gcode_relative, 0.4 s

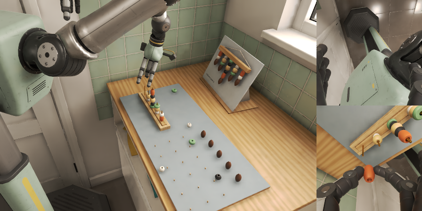R 445 -346 167, -7 22 -97, -99 -16 4, 13, tips 0 -17 145, 23 83 143, 0 14 146, -23 88 140. L 226 -169 481, -22 3 -98, -82 -55 16, 126, tips 0 76 145, 23 -74 147, 0 -74 147, -23 -74 147. Camera -411 -705 728, 73 27 -63, 35 -94 1

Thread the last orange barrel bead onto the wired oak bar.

T1 G91 G1 X7.4 Y21.6 Z-26.8 A0.2 B-0.5 C-16.9 S0.0
T1 M100 (thumb) 0.0 2.7 -1.1
T1 M100 (index) 0.0 -2.0 0.9
T1 M100 (middle) 0.0 -2.1 -0.9
T1 M100 (ring) 0.0 -3.8 2.4
